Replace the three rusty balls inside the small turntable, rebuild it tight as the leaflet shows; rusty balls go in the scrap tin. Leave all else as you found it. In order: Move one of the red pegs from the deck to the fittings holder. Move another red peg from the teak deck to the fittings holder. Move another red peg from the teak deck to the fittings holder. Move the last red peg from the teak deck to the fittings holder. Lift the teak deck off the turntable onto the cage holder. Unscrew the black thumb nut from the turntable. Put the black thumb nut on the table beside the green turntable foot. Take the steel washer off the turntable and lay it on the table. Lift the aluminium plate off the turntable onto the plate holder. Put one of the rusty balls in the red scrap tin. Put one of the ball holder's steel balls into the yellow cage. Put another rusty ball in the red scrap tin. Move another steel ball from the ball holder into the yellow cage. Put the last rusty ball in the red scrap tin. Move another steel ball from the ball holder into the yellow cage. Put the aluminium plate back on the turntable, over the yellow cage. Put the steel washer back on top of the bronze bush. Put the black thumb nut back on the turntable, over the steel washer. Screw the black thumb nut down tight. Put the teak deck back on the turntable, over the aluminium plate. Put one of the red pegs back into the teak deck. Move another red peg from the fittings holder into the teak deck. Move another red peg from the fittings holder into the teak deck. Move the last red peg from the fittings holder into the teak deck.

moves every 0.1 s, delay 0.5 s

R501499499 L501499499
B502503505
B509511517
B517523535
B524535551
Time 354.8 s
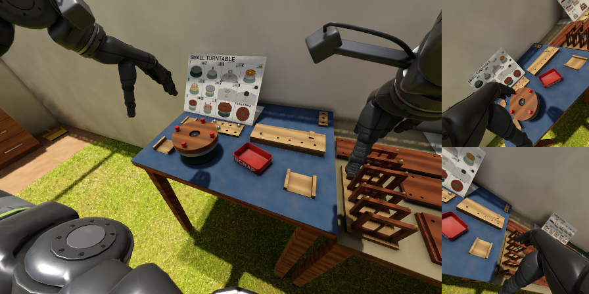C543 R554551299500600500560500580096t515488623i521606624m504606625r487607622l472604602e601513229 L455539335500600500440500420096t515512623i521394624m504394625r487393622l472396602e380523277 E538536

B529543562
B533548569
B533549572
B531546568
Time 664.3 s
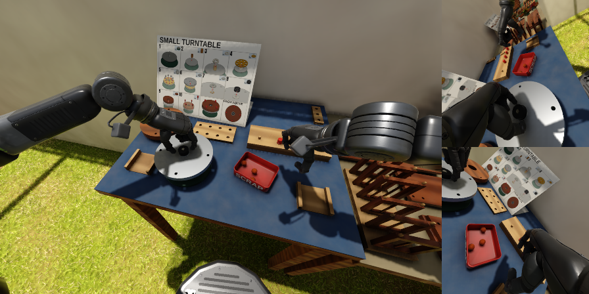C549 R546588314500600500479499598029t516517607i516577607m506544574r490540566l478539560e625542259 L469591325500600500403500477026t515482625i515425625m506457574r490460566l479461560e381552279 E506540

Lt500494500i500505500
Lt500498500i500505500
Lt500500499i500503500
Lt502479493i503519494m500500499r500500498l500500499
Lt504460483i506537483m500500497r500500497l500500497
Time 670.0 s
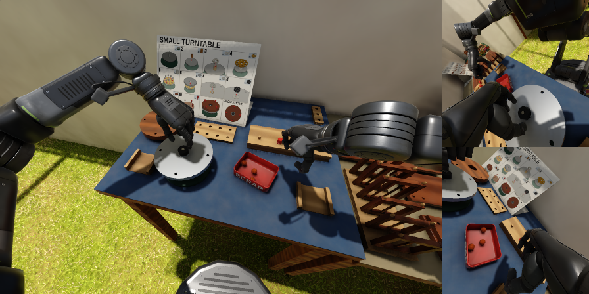C549 R546588314500600500479500598029t516517607i516577607m506544574r490540566l478539560e625542259 L468583325500600500412500547029t515483625i515423625m506457574r490460566l478460559e393551290 E506540

R451502531505494502500t500494509 L467506533496469498500e483500485
R442501536506494503500 L462505538495464498500e483500484
R439502538507493503500t499499501 L460505540496462498500e484499484
R437501539508493503500 L459506540496461498500t500501500e486499486
R437502540508493503500 L459506541496461498500
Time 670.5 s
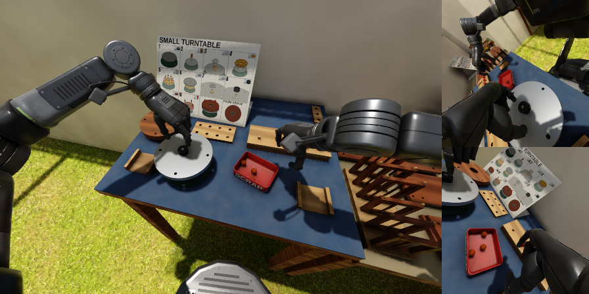C549 R540588318499600502477498597041t515509616i515587619m506544574r490540566l478539560e622542263 L464584329501600499407501537040t515490625i515415626m506457574r490460566l478460559e391552289 E506540

R437502541507493503500e448507532 L459506541495461498500
R438502541507492503500e447507527 L460506541496461498500
R438502541508492503500e445508523 L460506540496460498500
R438502540508493503500e442511520 L460505540496460499500
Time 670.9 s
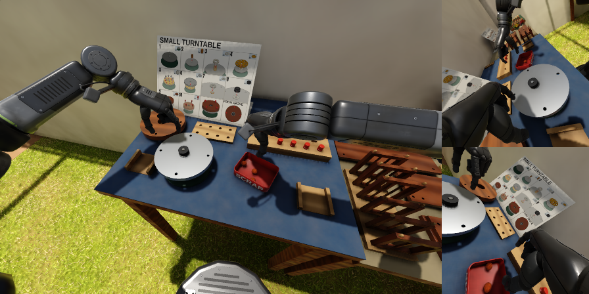C549 R519589332496600509469490594046t515505623i515589624m506544574r490540566l478539560e608543279 L451587343505600494401504491047t515495625i515411625m506457574r490460566l478460559e386552283 E506540

R437501541508493504500e439511516 L460505541495461499500
R439502541508493504500e438511511 L462506539496462499500
R443502538508493503500 L469505532497466498500
R450502533507494502500 L477505523497472499500
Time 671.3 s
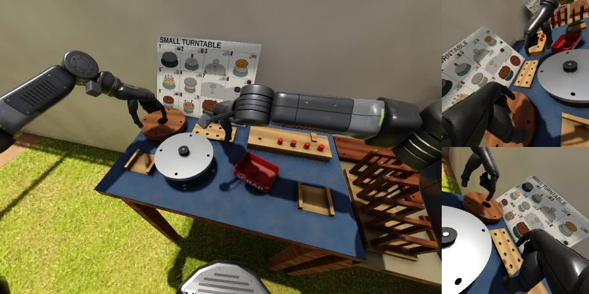C549 R495591347491598516460482590047t515505623i515589624m506544574r490540566l478539560e588545292 L435590359512599491418505443047t515496625i515411625m506457574r490460566l478460559e383552279 E506540

R462504525505495502500 L486510515498482500500
R476506517504497502500 L492515510
R489505509 L497513505
hold
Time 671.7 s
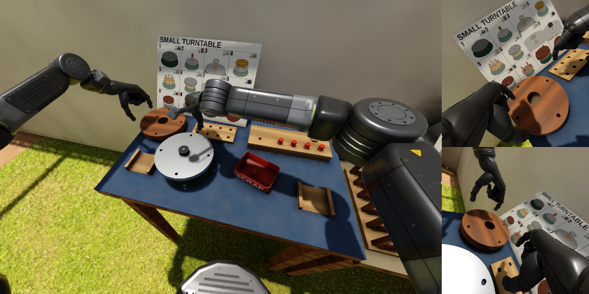C549 R471592363485596524453472584047t515504623i515589624m506544574r490540566l478539560e565549298 L420592374519598492456501410047t515496625i515411625m506457574r490460566l478460559e384551280 E506540

hold
hold
hold
hold
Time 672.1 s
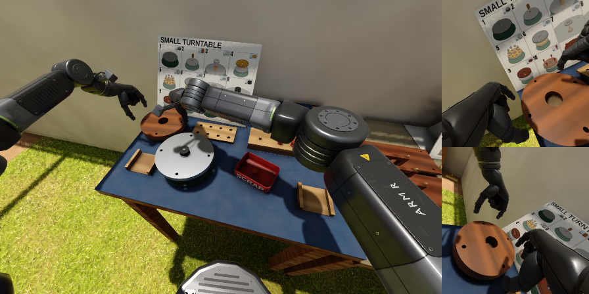C549 R457594372482594528448467579047t515504623i515589624m506544574r490540566l478539560e547553298 L414597380521598494476499403047t515496625i515411625m506457574r490460566l478460559e386551282 E506540

hold
hold
L502498498
R502498498 L502497498
hold
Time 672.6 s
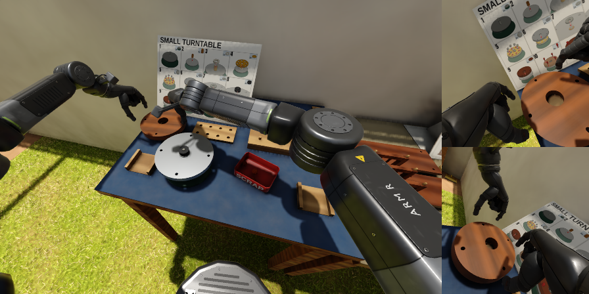C549 R456594372482594528449466579047t515504623i515589624m506544574r490540566l478539560e545553297 L414598380521598494476499403047t515496625i515411625m506457574r490460566l478460559e386552283 E506540

hold
L501498499
hold
R502500499 L502500499
R501509499 L502509499
R501519499 L503519498
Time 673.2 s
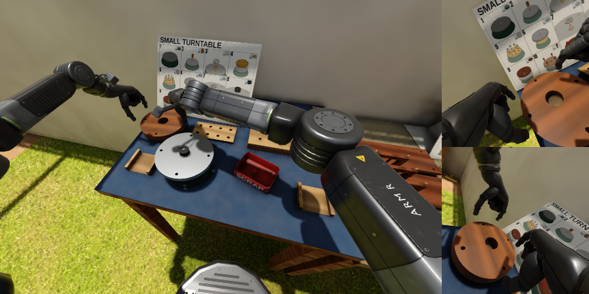C549 R456594372482594528449466579047t515504623i515589624m506544574r490540566l478539560e546553297 L414598380521598494476499403047t515496625i515411625m506457574r490460566l478460559e386552282 E506540

R499525500 L502524498
R498522500e493511497 L503521498
R496513499e491505498 L505512497501499499500
R495504499 L508504495
R494498499 L508499493500498500500
R493497499 L508498493500497501500
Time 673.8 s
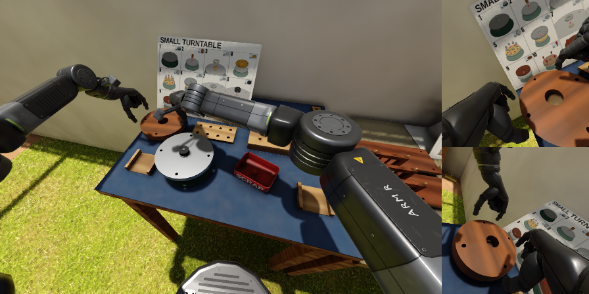C549 R456598372482594529449466579047t515504623i515589624m506544574r490540566l478539560e545555297 L415601380521598494476499403047t515496625i515411625m506457574r490460566l478460559e386554283 E506540

R493498499t500500501 L509498494500497500500i501502500
R493498499 L510498495t502495500i502507500m500500499r500500499
R492499498t503503501 L511498495500499499500t503493501i502510501m500500497r500500497l500500497
R492499498t505505500 L512499494500499500500t504493500l501500497
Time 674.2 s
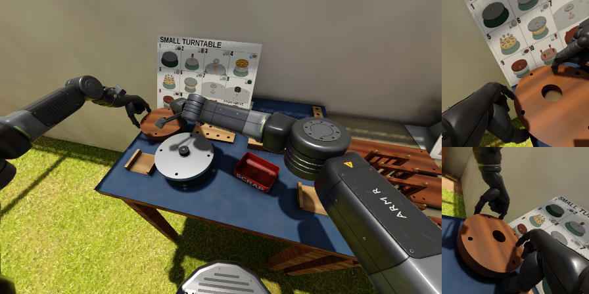C549 R455604373482594528449466579047t515504623i515589624m506544574r490540566l478539560e543558297 L416607379522598495477500403047t515496625i515411625m506457574r490460566l478460559e385556282 E506540

Rt507508500 Li503509501m500500497r500500497
Rt510509500 Lm500500497r500500497l501499498
R495499498501500502500t512510500 Li504511501m500500497l500500498
Rt513511500 Lt506496501m500500497r500500497l500500498
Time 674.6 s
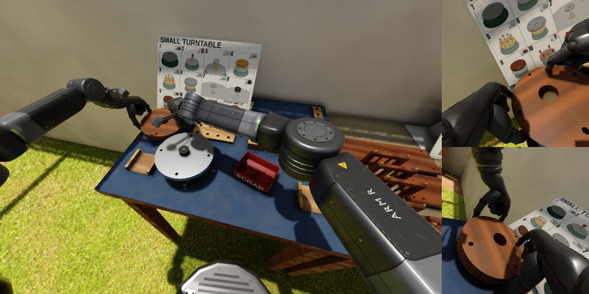C549 R453604373482594528448467579051t510500623i515589624m506544574r490540566l478539560e540558296 L418607378521598496481500402048t511496624i513409625m506457574r490460566l478460559e384556280 E506540

R495499498t514512500 Lt506497501i503509501r500499498l500499498
Rt515513499 Lt506499501i503508501m500499499l500499500
R495498499t514513499 L510497497t507495501i504511501
R494495499t513514499 L510495497l500501500
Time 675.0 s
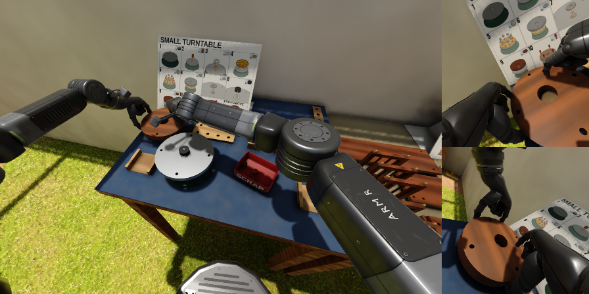C549 R452604373483594528448467579052t506499623i515589624m506544574r490540566l478539560e539558296 L418607377520598497483500401047t509494624i512408625m506457569r490460561l479460555e383555280 E506540

R494493498t512514499 L511493497i504512501m500500499r499499499l500500499
R493490498 L511492497m500500498
R493489497t511514499 L512491497r500499498l500499499
R493489497t511514498 L512491496e502495503
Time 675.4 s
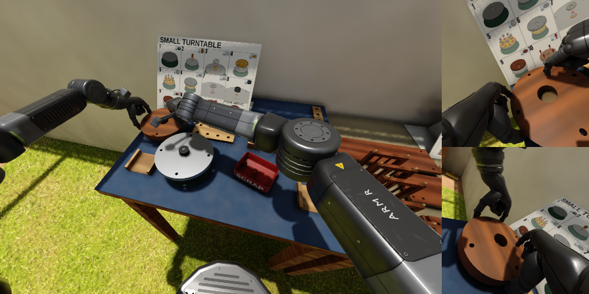C549 R452604373483594528448467579050t507501623i515589624m506544574r490540566l478539560e539558296 L418607377520598497483500401047t509494624i512408625m506456567r490459559l479459554e383555280 E506540

R493491497t511515498 L512492496
R494493497
Rt512514498
Rt512514498
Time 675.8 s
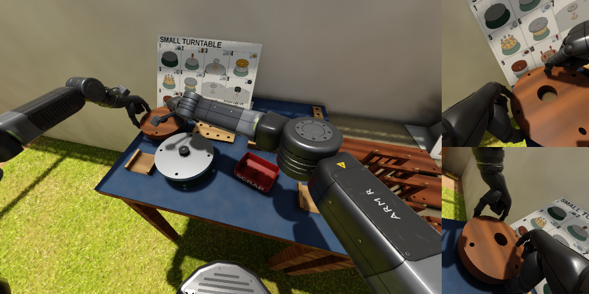C549 R453602373483594528448467579049t508503623i515589624m506544574r490540566l478539560e539557296 L418605377520598497484500401047t509493624i512407624m506456565r490458558l478459553e383555279 E506540

hold
hold
R493487497 L512489497
R493478497 L512480497499503499500
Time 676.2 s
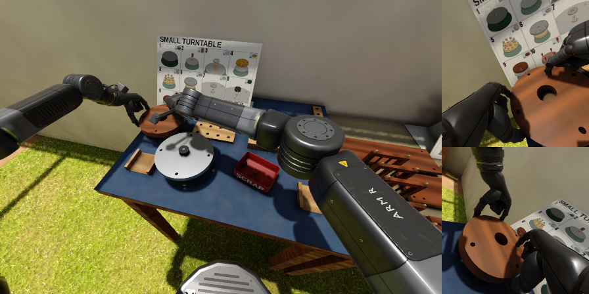C549 R453601373483594528448467579047t507505623i515589624m506544574r490540566l478539560e540556296 L418604377520598497484500401047t509493624i511407624m506456565r490458557l478459553e383553279 E506540

R493470498t512512499 L513472497
R493469497500500502500 L513470496
R493469497e491484498 L513470496
R492468497e491484498 L512470497
R493469497500500503500t513512499e491485499 L512470497499503499500
R494471496 L513471496
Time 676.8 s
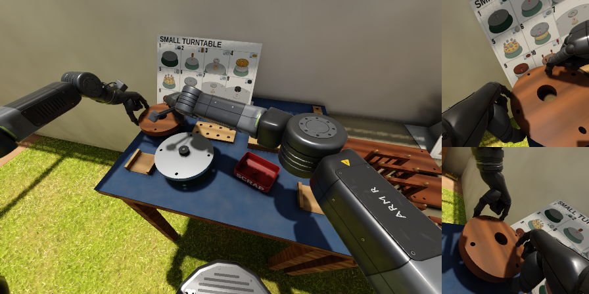C549 R453598373483594528448467579046t507506623i515589624m506544574r490540566l478539560e540555296 L418601377520598497484500401047t509493624i511407624m506456565r490458557l478459553e383552279 E506540

R498475490 L517475489
R503480481500500502500 L522481481499504499500
R510488470500501502500 L528488470
R514492462 L533493463499505499500
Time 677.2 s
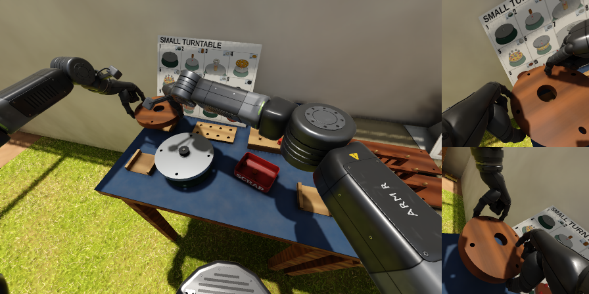C549 R453588373483595528448467579047t507504623i515589624m506544574r490540566l478539560e540549297 L418591377520598497485500401047t509493624i511407624m506456565r490458557l478459553e383549279 E506540

R518497457500502502500t514513500e536495501 L536497457
R519497456e535494499 L537497456500505498500
R520497455 L537497455
R520496456500501502500 L536497455
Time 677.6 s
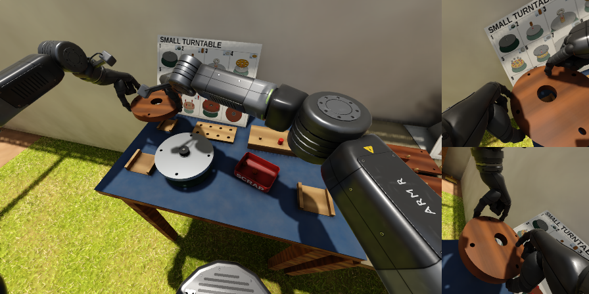C549 R454580371483595527448468579047t507504623i515589624m506544574r490540566l478539560e544545297 L419583375520598496485499401047t509493624i511407624m506456565r490458557l478459553e383546278 E506540

R520497456500502502500 L536498454499504499500e492497487
R520497456 L536498454
R520497456500502501500t515516500e523497495 L536498455499505499500
R521496457t515517500e522495494 L535498455
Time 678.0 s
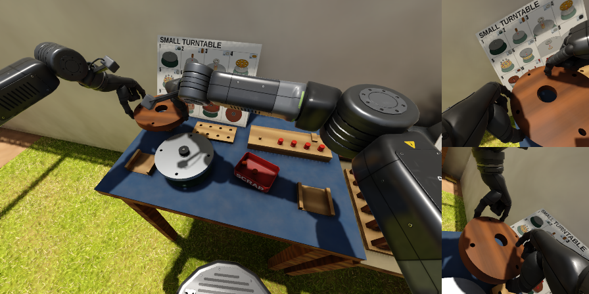C549 R461579359483595527450468580049t506503623i515589624m506544574r490540566l478539560e559542298 L427582364520598495483498402047t508493624i511407624m506456565r490458557l478459553e377546271 E506540

R520496459500502501500e519496494 L534498456
R517498464500502502500t515518500e516499495 L531500460499504499500
R511504473 L525505470
R505509484t515519500 L518510480
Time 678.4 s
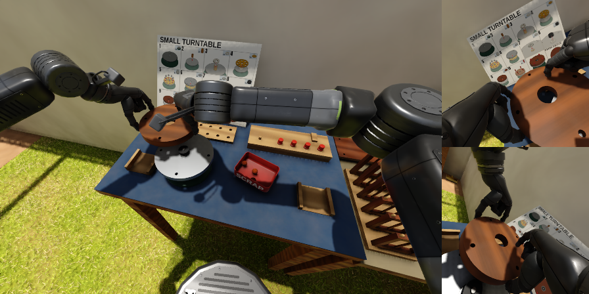C549 R472579341483595528451467581050t506501623i515589624m506544574r490540566l478539560e572542296 L438582347520598495481499402047t507493624i512407624m506456565r490458557l478459553e373545265 E506540

R500507494t514520499 L513509488
hold
Rt514521499
hold
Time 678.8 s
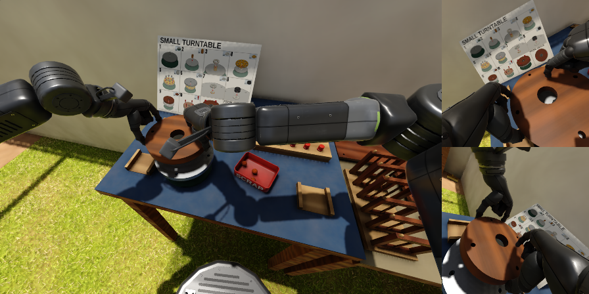C549 R481579326484595528452468582050t506501623i515589624m506544574r490540566l478539560e581541294 L448582333520598494479499402047t506493624i512407624m506456565r490458557l478459553e371545263 E506540

hold
Rt514521499
hold
hold
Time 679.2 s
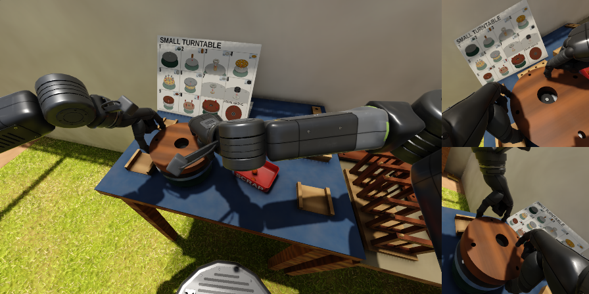C549 R483582322484595527452468582050t506501623i515589624m506544574r490540566l478539560e583543294 L450585329520598494478498402047t506493624i512407624m506456565r490458557l478459553e371546262 E506540

R495500502501500502500 L509502495500501499500
R495502503502499502500 L508504495
R496505503 L508507495500501499500
R496504502 L509507495
R496505501501500502500 L509507495
R495504501t513520500 L509506495
R495502501 L509504494
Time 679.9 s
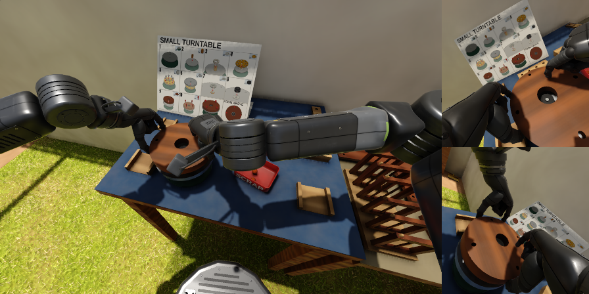C549 R483583322484595527452469582049t506502623i515589624m506544574r490540566l478539560e583543294 L450586329520598494479498402047t506493624i512407624m506456565r490458557l478459553e371546262 E506540

hold
hold
hold
hold
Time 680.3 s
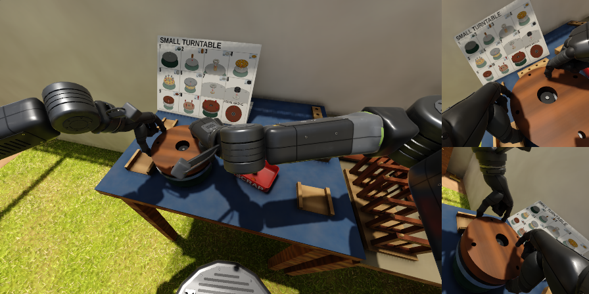C549 R483586322483595527451468581049t506502623i515589624m506544574r490540566l478539560e583545294 L450589329520598494480498402047t506493624i512407624m506456565r490458557l478459553e371547262 E506540

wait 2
R496498501 L508500496
R495499501 L508501496
R495500501t513522499 L508502495499502498500
R495500500500501501500 L508502495
R495500500 L508502495
R495500501 L508502495
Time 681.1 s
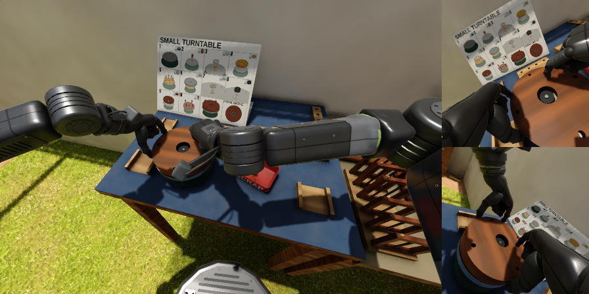C549 R483587322483595527451468581050t506501623i515589624m506544574r490540566l478539560e583546294 L450590329520598494480498402047t506493624i512407624m506456565r490458557l478459553e371547262 E506540

L508501495
L509500495
hold
hold
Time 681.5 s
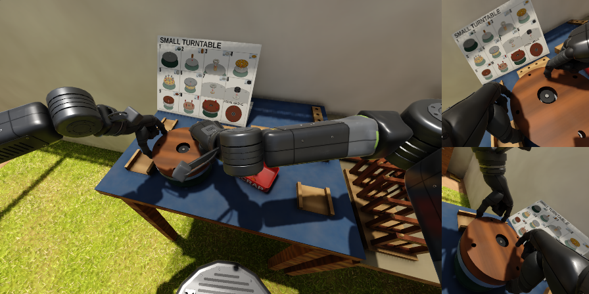C549 R483588322484595527451468581050t505502623i515589624m506544574r490540566l478539560e583547294 L450591329520598494480498402047t506493624i512407624m506456565r490458557l478459553e371547261 E506540

hold
Rt514519500
hold
hold
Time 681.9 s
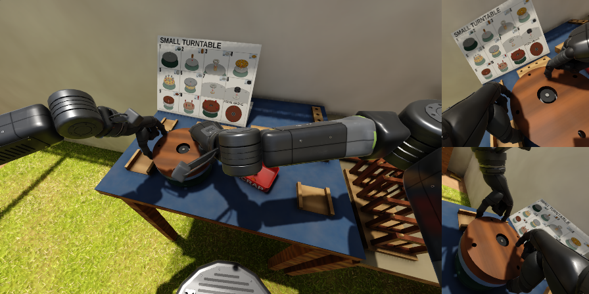C549 R483589322484595527451469581048t505503623i515589624m506544574r490540566l478539560e583547294 L450592329521598494481498402047t507493624i511407624m506456565r490458557l478459553e371548261 E506540

R498497500 L507499496500504499500i504511502r500500501
R500497499 L505499497t509502501i504506502m500500504r500501502l500500502
R502497499t514519500 L503499498499504499500t508507500i503500501m500501507r500502506l501502504
R502497498t513518500 L501499498499504499500t507508500i503498500m500501508r500501504l501503505
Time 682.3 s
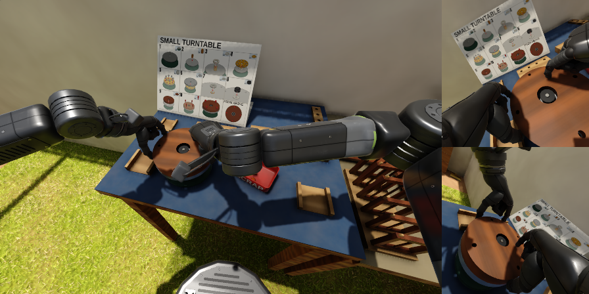C549 R483589322484595526451469581048t504503623i515589624m506544574r490540566l478539560e583547294 L450592329521598494481498402047t506493624i511407624m506456565r490458557l478459553e371548261 E506540

R502497499 L500499499t508507500i504498501m500500506l501502505
R502498499 L500499499500503499500t507504500i506502501r500500502l500501502
Rt505513500 L501499499t506503500i506504502l500500501
Li505505502r500500502l500499501
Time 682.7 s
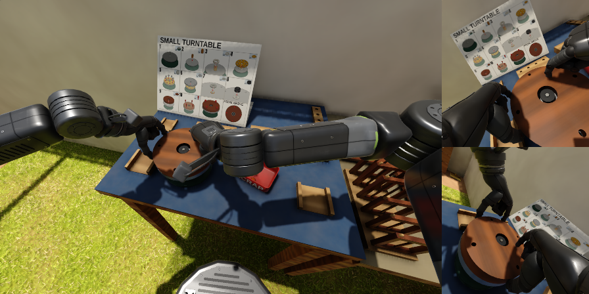C549 R484589322484595527451469581048t507503623i515589624m506544574r490540566l478539560e583547294 L450592329521598494479499402048t508494624i511407625m506456567r490458559l478459554e371548261 E506540

R500497500t503511500 Li505506502r500500502
Rt502510500 Lt502499501i504507502
Lt501498501
Rt501509499 Li503507502
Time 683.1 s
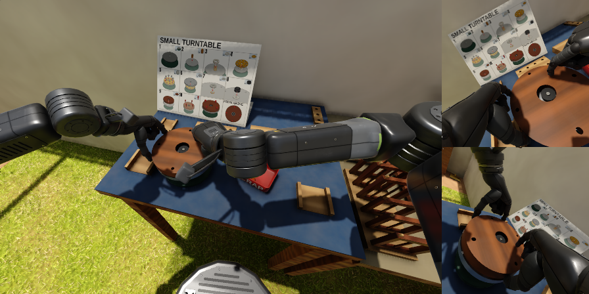C549 R485589322483595527451468581043t513508624i515589624m506544574r490540566l478539560e584548293 L449592329521597493476498403059t515503624i513401624m506456574r490459563l479462559e370548260 E506540

Rt502508500 Lt498494500i501506501m500500499
Lt498491501i501509502m500500497r500500497l500500497
Rt502507500 Li501508501
Rt503507500 Lt501495501m500500497r500500497l501500497
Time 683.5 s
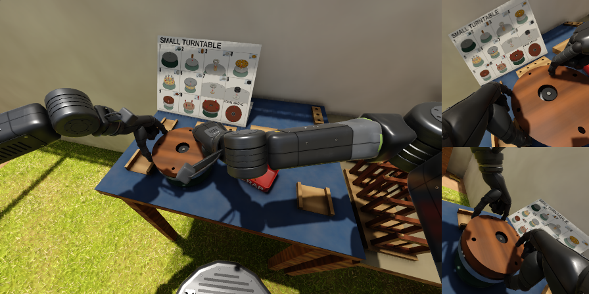C549 R485589322483595527451468581043t512508624i515589624m506544574r490540566l478539560e585548293 L448592330522597493476499403061t517505624i515402625m506456574r490459565l479461560e370548260 E506540

Lt501496500i502507501m500500497r500500497l501499498
Lt501496500i502507501m500500497l501499498
Lm500500497r500500497l500500498
Rt503507500 Li502506501m500500497l500500498
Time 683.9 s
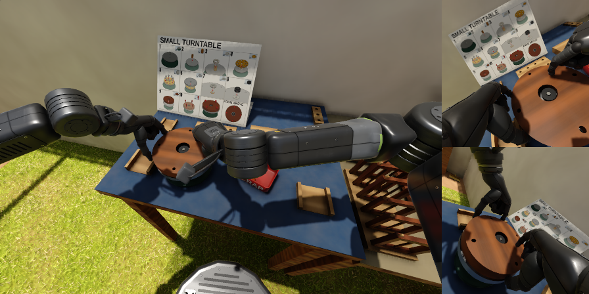C549 R485589322483595527451468581044t511508623i515589624m506544574r490540566l478539560e585548293 L449592330522597493476499403054t515499625i514404626m506456572r490459564l479461558e370548260 E506540

Lt502498500i502505501r499499498
Lt502499500i502504501r499499500
Lt502500500i502503500m500500501r500499501l500500501
Li502503500m500500503r500500503l500500502
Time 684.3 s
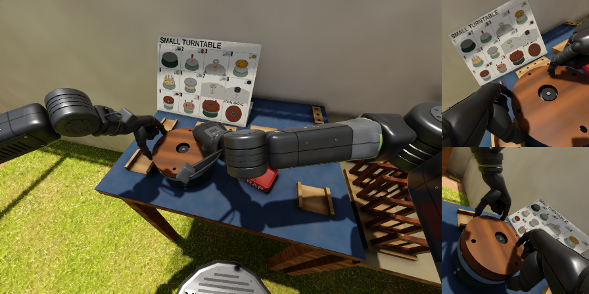C549 R485589322483595527452468581044t510507623i515589624m506544574r490540566l478539560e585548293 L449592330522597493476499403052t514498625i513405625m506456569r491459561l479460555e370548260 E506540

Lt502501500i502502500
Li502502501m500500503r500500503l501501502
R500498499 L503499497r500500502
R500498498 Lt501501500m500500502l500500502
Rt503506500 L503499496l500500501
